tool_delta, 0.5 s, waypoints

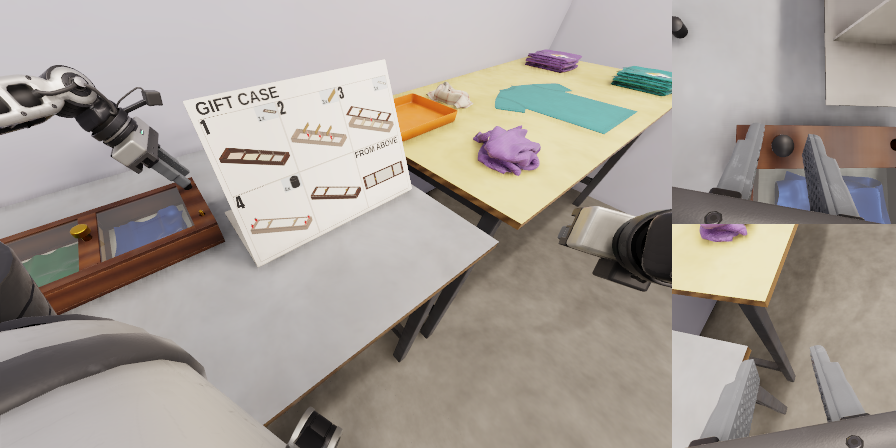R 354 277 245, 37 66 65, 87 0 -50, 42. L -332 330 477, 43 88 19, 41 0 -91, 33. Base. Head 30 45. Camera 418, 0 71 71, 100 0 0

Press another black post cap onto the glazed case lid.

R500500500 L521476488506501490503 B500500500
